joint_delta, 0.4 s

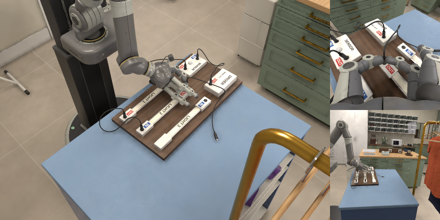R joints -4 29 -11 144 100 67 -98, 513 138 938, 53 64 -55, 77 -64 0, 4, tips 0 -16 159, 30 94 177, 0 11 162, -30 94 177. Torso joints 767. Base. Camera 1172 -621 1988, -46 43 -77, 72 70 -3

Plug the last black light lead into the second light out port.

R501518503496507509483496t500511493i500499500m500482488r500500500 B500500500
